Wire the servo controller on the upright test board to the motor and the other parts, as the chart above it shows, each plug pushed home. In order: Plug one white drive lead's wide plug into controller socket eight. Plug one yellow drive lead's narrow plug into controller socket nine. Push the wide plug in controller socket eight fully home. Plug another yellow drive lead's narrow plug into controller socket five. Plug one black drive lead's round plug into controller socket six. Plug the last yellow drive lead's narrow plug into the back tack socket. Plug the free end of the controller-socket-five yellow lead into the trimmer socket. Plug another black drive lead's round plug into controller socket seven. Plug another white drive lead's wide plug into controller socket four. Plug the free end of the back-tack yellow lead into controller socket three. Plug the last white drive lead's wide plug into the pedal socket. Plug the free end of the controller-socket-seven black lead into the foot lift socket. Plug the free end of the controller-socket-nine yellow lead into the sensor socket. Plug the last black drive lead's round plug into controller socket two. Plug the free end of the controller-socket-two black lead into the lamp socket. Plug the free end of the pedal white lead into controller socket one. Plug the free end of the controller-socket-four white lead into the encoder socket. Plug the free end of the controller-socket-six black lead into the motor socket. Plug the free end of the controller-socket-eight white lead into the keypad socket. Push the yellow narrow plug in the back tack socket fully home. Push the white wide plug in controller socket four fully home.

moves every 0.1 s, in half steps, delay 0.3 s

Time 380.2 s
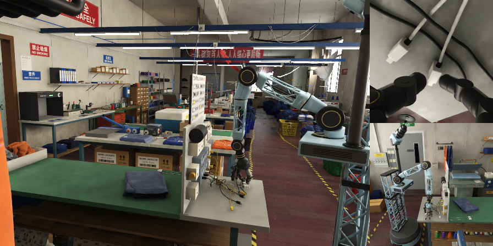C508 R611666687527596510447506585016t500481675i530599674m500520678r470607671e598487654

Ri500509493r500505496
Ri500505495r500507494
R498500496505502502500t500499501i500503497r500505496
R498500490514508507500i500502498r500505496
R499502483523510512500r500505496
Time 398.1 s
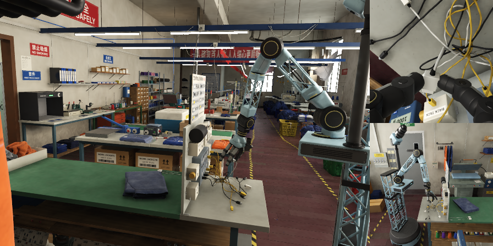C508 R584624675482596520429501430016t500478675i530595676m500518677r470595676e623448631

R455480482502458499500e532494558
R448478477504454498500e533498564
R442474477504450498500e531502565
R439476481502452499500e525508563
R434478485502458499500e520516565
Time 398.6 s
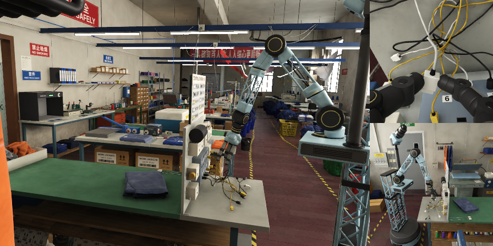C508 R573619670478596515459505409016t500478675i530595676m500518677r470595676e631445644

R442492493503472501500e504524555
R455514502501488502500e485528535
R469530505e469530514
R478536505498500501500e465526500
R486528504
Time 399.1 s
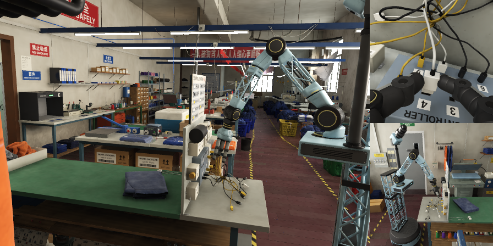C508 R557613665474596510497509400016t500478675i530595676m500518677r470595676e636448659

R493518503
R496508500
hold
R500500500
hold
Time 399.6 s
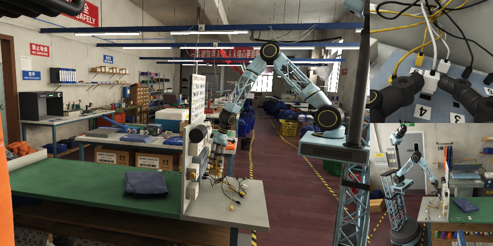C508 R551621666474596509499508400016t500478675i530595676m500518677r470595676e628455661

Rt500518493i500499500m500472487r500499501
Rt500512496i500497501m500480492r500497502
R500500500t500508497m500486495
R496500502i500499500r500499500
R493498503499500498500t500509497i500501500r500501499
R490498502498502496500
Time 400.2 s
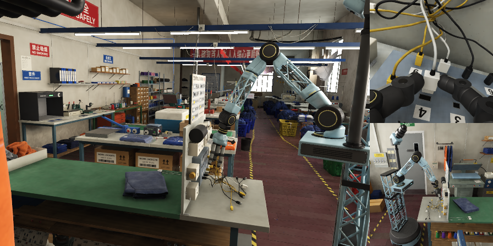C508 R551621666474596509498508400017t500478675i530593677m500518677r470593677e628455661

R490498502
R490498502497500499500
R490498502497500499500
R491500504
R490500502
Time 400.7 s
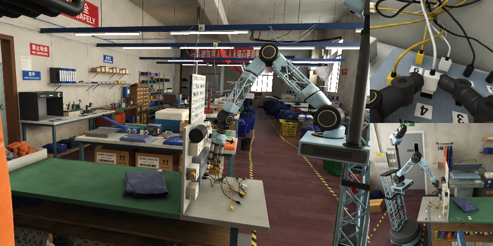C508 R549621667475597508498508400017t500477675i530594677m500518678r470593676e628457665

R491500500
R493500503
R493500503
R492498501t500511496i500501499m500484493r500501500
R492498501t500513495m500480491
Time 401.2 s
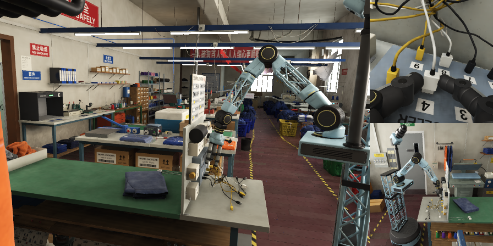C508 R546621667476597507498507400017t500477675i530594677m500518678r470594676e628459667

R490498502t500515494m500477489
R490500502t500517493m500474488
R489500500t500519492m500470486
R487500501t500521491m500469484
R498500501500500500500
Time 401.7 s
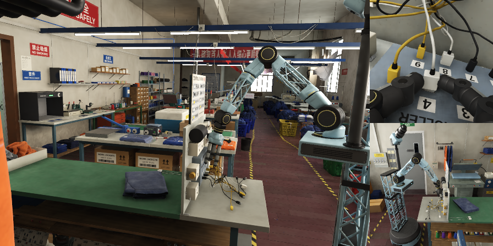C508 R545621668476597507498507400016t500478675i530594676m500518677r470595676e628459668

R500500500t500520492
hold
hold
hold
hold
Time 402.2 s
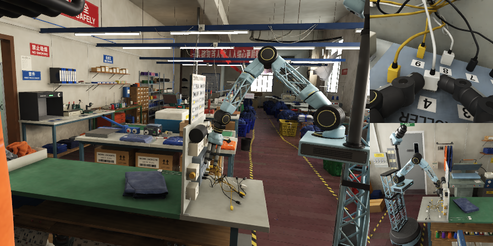C508 R545621668476597507498507400016t500479674i530595676m500518677r470595676e628460668

Rt500519492m500470485
Rt500509497m500485494
R499498498t500499500m500499500
Rm500501500
hold
Rt500500499
Rt500499500m500501500
Rt500496500m500504500
R500500500t500496500
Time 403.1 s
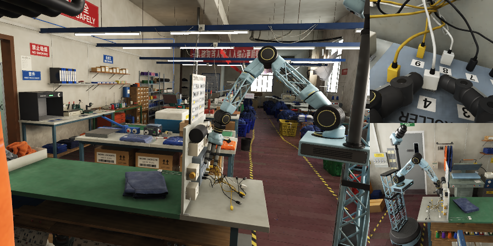C508 R545621668476597507498507400020t500476675i530595676m500520678r470595676e628459668

Rm500502500
Ri500514493m500503500r500515492
R508500499499504503500t500500501i500515492r500516491
R519500498494510507500i500518489r500517490
R525504498491514510500t500500501i500514490r500514490
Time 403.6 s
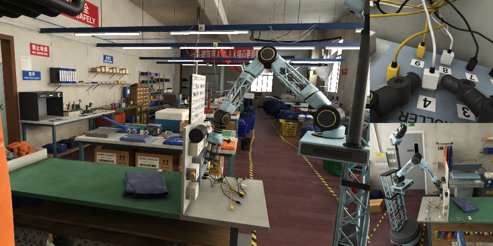C508 R545621668476597507498507400027t500473675i530595676m500523678r470595676e628459668

R526512500491516510500t500499500i500512492m500501500r500512491
R519516498494512507500t500499500i500508494r500509493
Ri500506495r500506495
R503500501
Rr500502498
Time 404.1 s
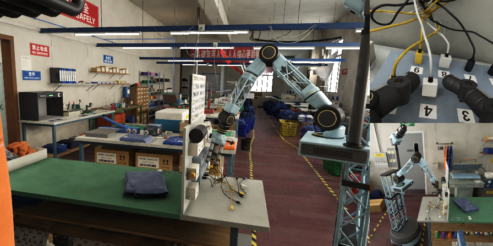C508 R549622667471596505488501401030t500472676i530618662m500526678r470618662e628457664

Rt500503500m500497500
Rt500507500m500493500
Rt500510500m500490500
Rt500505500m500496500
Rt500506498i500503497m500491497r500498502
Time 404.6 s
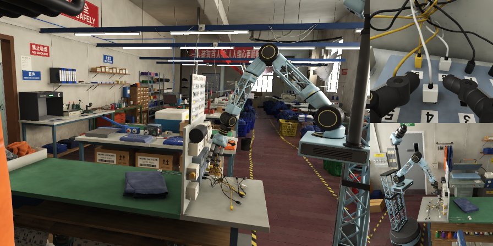C508 R550623667470595504486500401029t500473676i530620661m500525678r470624657e627456662

Rt500501500i500504496m500499500r500501500
Rt500504501m500497501
Ri500505495m500499502
Rt500501500m500499500
Rt500509496i500503497m500486494r500496503
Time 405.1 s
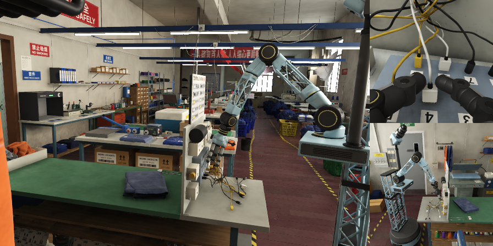C508 R550623667470595504486500401011t500481675i530619662m500516677r470625657e627456662

R497498499t500516493i500499501m500476489r500493506
R495498498t500513495i500493505m500482492r500493506
R490498498t500506498i500491507m500493498r500492506
R487498499r500492506
R485496500i500497502m500492497r500492506
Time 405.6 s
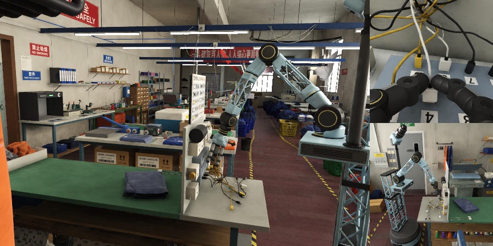C508 R550623667470595504486500401001t500485675i530617664m500509676r470620660e628456662

R482496499m500493497r500492505
R480498500t500505498m500494498r500492505
R478498499t500505499m500495499r500492505
R478498499t500504499m500496499r500492505
Rr500494503
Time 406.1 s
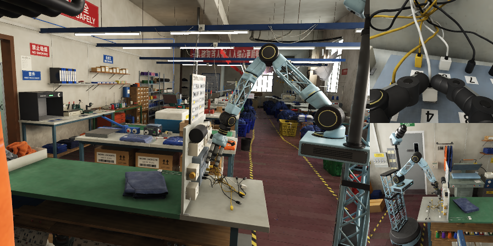C508 R550623667471596505485500401001t500485675i530608671m500509676r470608669e628457664

Rt500504499i500501499m500497499r500498501
Rt500503499i500503498m500499499r500502499
Rt500502499i500504497m500500501r500506497
R481498497t500502500i500504497r500508495
R489498494i500504497m500499500r500507495
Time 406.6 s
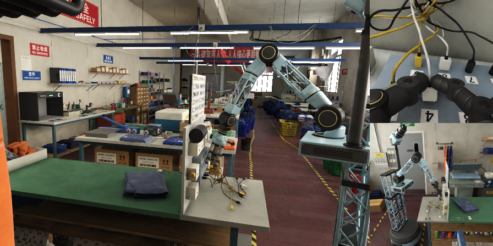C508 R550623667471596505485500401001t500484675i530608670m500509676r470600674e628457664

R492498492t500503499i500501499
R490496491t500503499r500503498
R484494494i500500499m500501500r500504498
R478496499i500502498r500505497
R476498500t500502500i500504497m500502501r500505496
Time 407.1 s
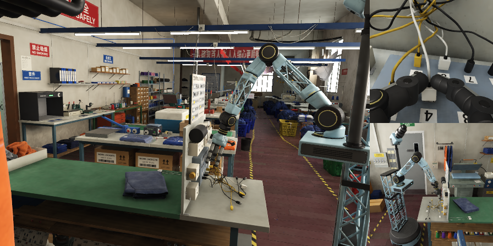C508 R550623667470595505485500401002t500484676i530612667m500509677r470608669e627456662

Ri500505496r500505496
R483498496t500502500m500500501
hold
Ri500502499m500501500
R486500497i500502499r500502499
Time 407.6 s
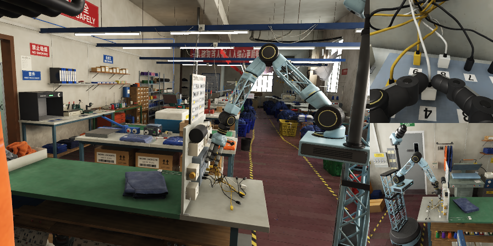C508 R549622666471595505485500401003t500484676i530616664m500510677r470616664e628457663

R489500496i500502499r500503498
Rt500501500i500502499m500501500
Rt500499500i500503497m500504501r500503497
R490500498t500497500i500504496m500506501r500505496
Rt500496500i500504496m500506501r500505496
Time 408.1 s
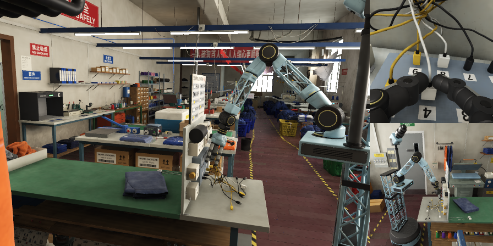C508 R549622666470595505485500401004t500484676i530619661m500511677r470619662e627456662

Rt500496500m500504500
hold
Rt500496501
hold
hold
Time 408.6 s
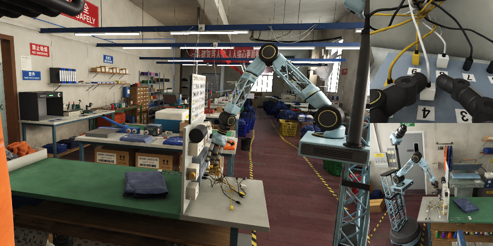C508 R549622666470595505485500401013t500481675i530624657m500517678r470625657e627456662

R496498500t500494501m500502500
R504496498t500492501m500504500
R517492495t500491501
R534486492t500495501m500502500
R550474489499500498500t500497500m500504500
R558462488500500496500t500496500m500507500
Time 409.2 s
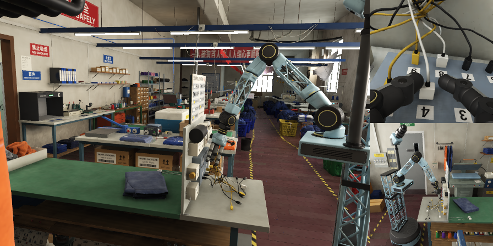C508 R550622665470595504486500401023t500474676i530624657m500521678r470625657e628455661

R569456487497502488500t500493499m500510500e566462515
R579454485496504480500t500491500m500511500
R588452486496504476500t500489500m500511500e575466522
R592450486494504472500t500489500m500511500e570466511
R593450483492504471500t500488500m500511500
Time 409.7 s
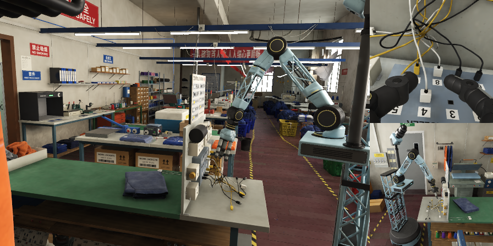C508 R564613662475597504485500401038t500468676i530624657m500529678r470625657e638447660

R592452486492504471500t500488500m500512500
R593452488493504470500t500488500m500512500
R592452486493504470500t500488500m500512500
R587454484492504471500t500487500m500511500
R579458487492504473500t500487500m500511500
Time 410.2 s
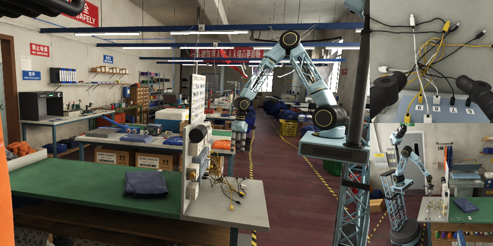C508 R592598659501600500481500402075t500451676i530624657m500548678r470625657e660436661

R562468492493504479500t500487500m500511500
R541480493495502485500t500488500m500512500
R520490496t500488500m500512500
Rt500488500m500510500
hold
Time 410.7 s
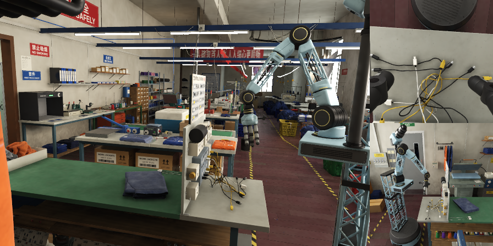C508 R611589656519598495478500402110t500432676i530624657m500566679r470625657e670431656

Rt500495499
Rt500499499
R499502498500506500500t500509499m500498499
R495508493501516502500t500513500m500495500
R490518487502532504500m500492500
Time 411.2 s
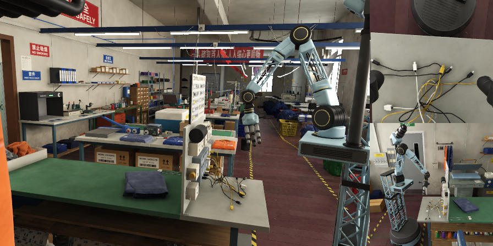C508 R611588656521598495478500402130t500422676i530624657m500575679r470625657e670431656

R484530479502554505500t500507500m500490500
R479540472505570507500t500504500m500489500
R477544467508576508500t500504500m500489500
R478542464508576508500t500505500m500489500
R478540466507574506500t500507500m500489500
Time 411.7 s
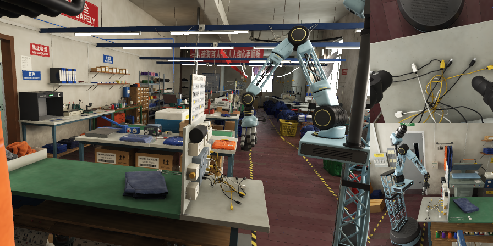C508 R608595651515598490443501418106t500435676i530624657m500564678r470625657e665432656

R480538469507570506500t500508500m500489500
R482536473508564503500t500508500m500489500
R482532473508558503500t500508500m500488500
R482530475507554501500t500508500m500488500
R485528476507552501500t500509500m500488500
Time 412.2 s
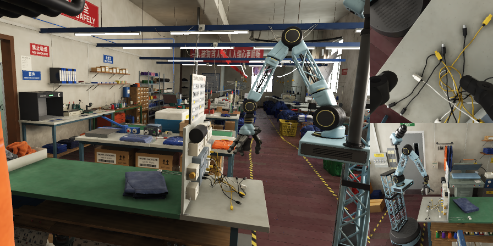C508 R603605643505599491406501467084t500442676i530624657m500549678r470625657e655434651

R485528476507552501500t500510500m500488500
R484528474506552499500t500511500m500488500e455514457
R482530475505552498500t500512500m500489500e451518454
R481532476507554497500t500512500m500494500e450520446
R482532473507556497500t500512500m500495500e448522440
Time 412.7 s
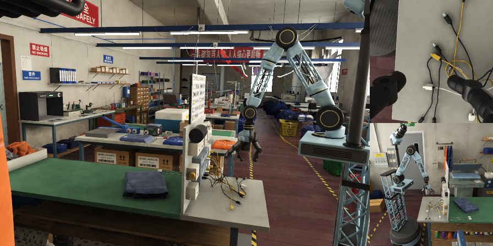C508 R598614636501600496403502523050t500456676i530624657m500529678r470625657e640437638

R478534470507562497500t500512500e446526436
R478538470507568495500t500505500e443532435
R475542467506572493500t500505498i500498502m500490497r500498501
R474544466505576491500t500502500i500501500m500499500r500499500
R473546464505580491500t500505500m500502500r500501499
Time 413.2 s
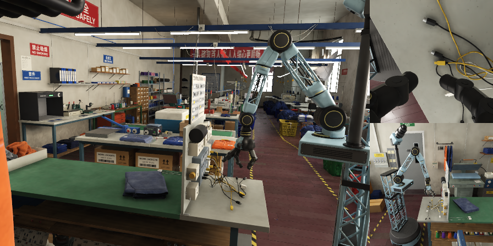C508 R592623629504600500430503572026t500472676i530624657m500521678r470625657e626444623

R474546466502580490500t500504499i500499501m500497498r500501500
R474546466500580491500t500500501i500499500m500502500r500501499
R475546467499580492500t500499500
R475546467497580493500t500504499i500499501m500496499r500499501
R474544466495578493500t500509497i500496504m500488496r500498502
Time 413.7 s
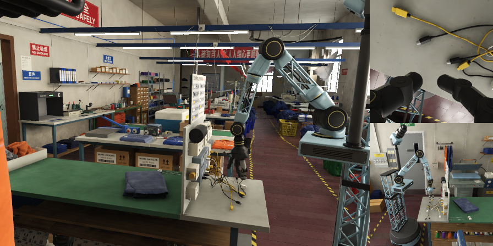C508 R585636619513599497498503600018t500476675i530623658m500517676r470624657e611457609

R475544467494578492500t500509497i500492506m500488496r500494505
R477546467492580492500t500499501i500502498m500507502r500504496
R476546469492578497500r500505495
R479546472492574497500i500506496r500505496
R483544477493560499500r500505496
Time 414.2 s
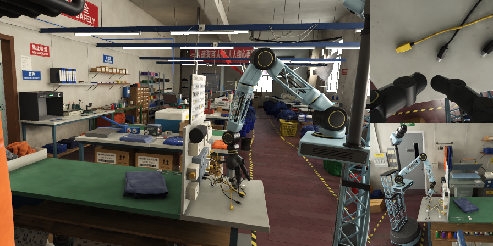C508 R579648610514598483567503574005t500482674i530619661m500510675r470618663e601470609

R488544483494542501500
R494542492496522502500r500503497
R499538498
R500528500r500503497
R500520500
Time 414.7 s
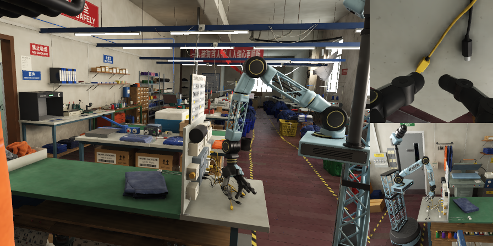C508 R574660604505596473594504534019t500478676i530625657m500520678r470623659e594480619

R501510502
hold
hold
hold
R496498495498512501500
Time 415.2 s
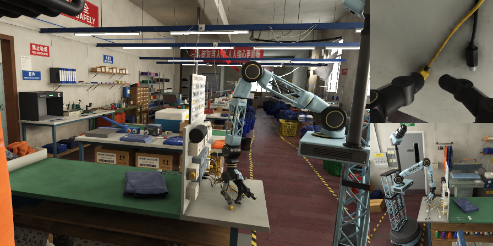C508 R574665604505596473594505534019t500478676i530624657m500520678r470622659e592484623

R493498490498524501500
R493498488498530501500
R493500488500528500500
R496500491500516500500
hold
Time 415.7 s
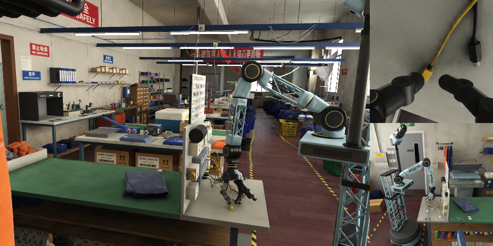C508 R573665603501596472597505523019t500478676i530624657m500520678r470622659e592484626

hold
hold
R498502501
R498504501
R498508501
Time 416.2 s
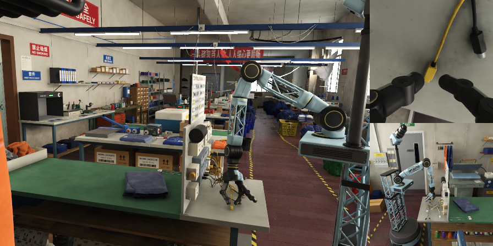C508 R572665601498596472599505513019t500478676i530624657m500520678r470622659e593484630

R500510500
R500510500
R500510500
R500510500
R500510500
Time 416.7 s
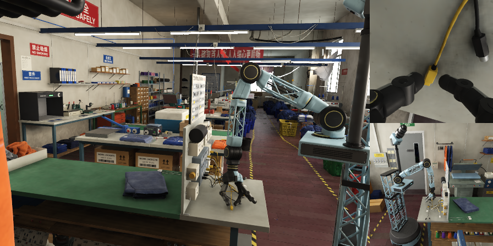C508 R572667601499596472599505513019t500478676i530624657m500520678r470622659e592486631

R500508500
R500506500
R500504500
R500504500
R500506500
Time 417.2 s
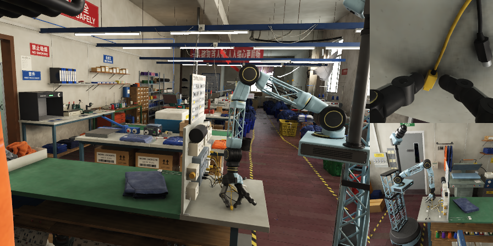C508 R572669601499596472599505513019t500478676i530624657m500520678r470622659e591489633

R498506501
R500500500m500501501
hold
R500500500m500501501
hold
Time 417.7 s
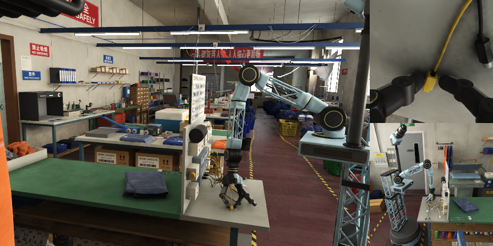C508 R572670601499596472599505513019t500478676i530624657m500520677r470622659e591489633

Rm500501501
hold
R499502503m500501501
R499508503
R500512500t500501500m500499501r500503498
R498512501t500504500m500497501
hold
Rt500504500m500497501
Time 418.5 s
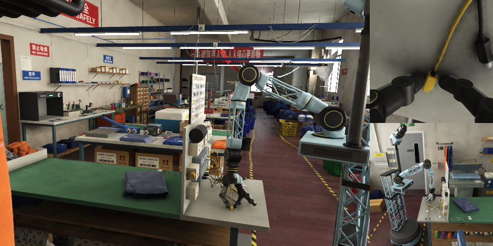C508 R572670601499596472599505513018t500478676i530624657m500519677r470622659e590490633

Rt500504500
Rt500501500m500501501
Rt500508497i500498502m500489496r500497503
Rt500516493i500494505m500476490r500493506
Rt500521490i500492506m500469485r500493506
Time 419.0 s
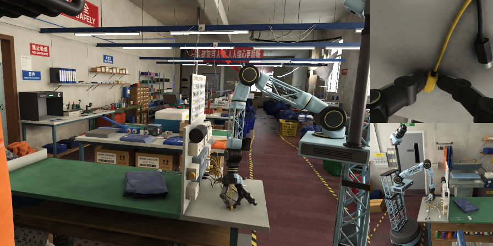C508 R572670601499596472599505513013t500481676i530624657m500517677r470624657e591490633

R503510501i500492506m500471486r500492506
R503506501t500520491i500492506r500492506
R503496501499502498500i500492505r500492506
R503484501i500492505r500492505
R502472499i500492505r500492505
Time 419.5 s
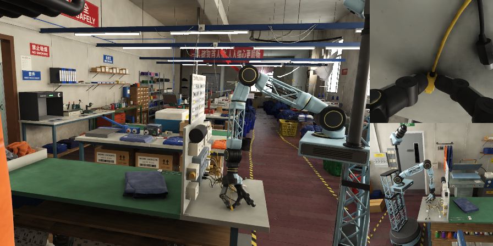C508 R572670601498596472599506513007t500483674i530616664m500514676r470616664e591490635

R500466500t500515494i500492505m500479489r500492505
R499462498t500509496i500492505m500486493r500492505
R500460500t500504499i500492504m500494498r500492504
R502474499t500496502i500520486m500504503r500521485
Rt500501501i500517489m500497500r500518488
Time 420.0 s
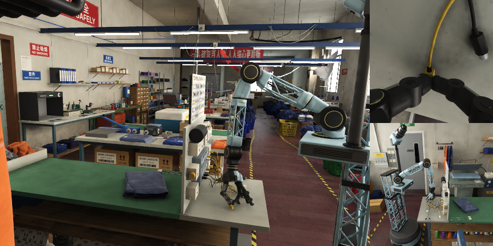C508 R572665601498596472599505512000t500490672i530606671m500507674r470605672e593485631

Rt500496502i500520485m500505503r500521485
Rt500501502m500501503
Rt500502501i500506495m500499502
Rt500503501m500496501
R498502501t500496500m500504500
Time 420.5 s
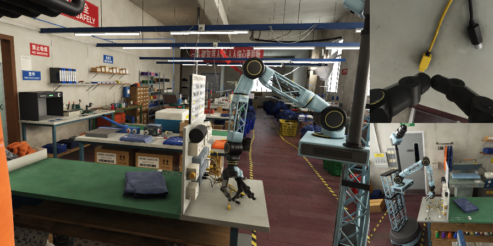C508 R572660601498596472599505512000t500487674i530619662m500509676r470619662e595480626

R496506502t500492500m500509499
R495512502500502500500t500490500m500511499
R491518504500504500500
R487520506500504500500
R489516505500504500500
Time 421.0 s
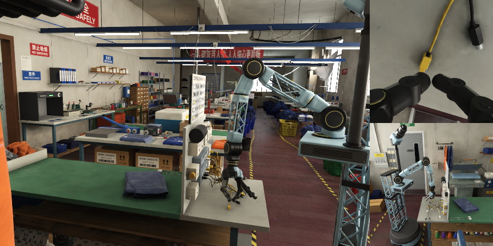C508 R571661601498596472599505512008t500483676i530625657m500515678r470624657e594481626

R495510502
hold
R499502503
hold
R500500500
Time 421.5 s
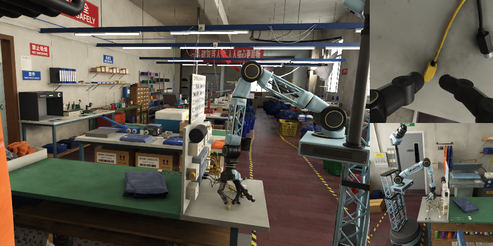C508 R569665602498596472599505509020t500478676i530625657m500521678r470624657e592485627

R500500500
R500504500
R498508501503502501500
R498508501
R500508500
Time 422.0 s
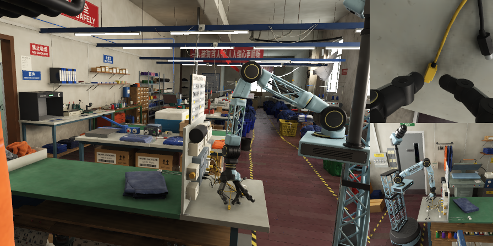C508 R569665602498596472599505509020t500478676i530625657m500521678r470624657e592485628

R500510500
R500512500
R502510499
R502508499
R500506500
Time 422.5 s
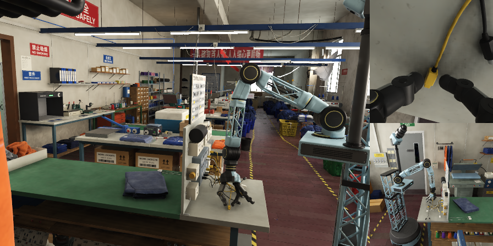C508 R569668602497596473600505508020t500478676i530625657m500521678r470624657e591488630

R500504500
R500504500
R500504500
R500506500
R500500500m500500501
